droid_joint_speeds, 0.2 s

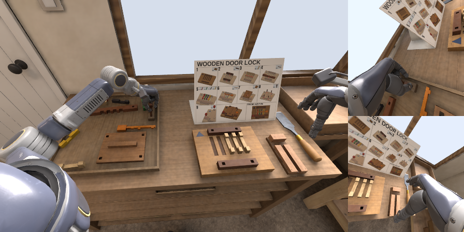R joints 50 84 -56 99 63 -96 37, 530 -240 249, 0 0 -100, 100 0 0, 96, tips 15 -12 123, 21 106 124, 4 106 125, -13 107 122, -28 104 102. L joints 63 70 -72 87 73 -66 -3, 564 296 104, 2 -5 -100, -93 37 -4, 8, tips 15 -30 125, 16 -63 126, 6 -43 74, -10 -40 66, -22 -39 60. Torso joints 527. Base. Head 20 45. Camera 110 28 570, 66 24 -71, 34 -94 0

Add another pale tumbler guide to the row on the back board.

[0.00, -0.01, -0.01, 0.00, -0.01, 0.01, 0.00, 0.00, 0.000, 0.000, 0.000, 0.000, 0.000, 0.000, 0.000, 0.000, 0.000, 0.000, 0.000, 0.000, 0.000, 0.000, 0.000, 0.35, 0.02, 0.05, -0.23, -0.18, 0.03, 0.19, 0.91, 0.000, 0.000, 0.000, 0.000, 0.000, 0.000, 0.000, 0.000, 0.000, 0.000, 0.000, 0.000, 0.000, 0.000, 0.000, 0.004, 0.000, 0.000, 0.00, 0.00, 0.00]
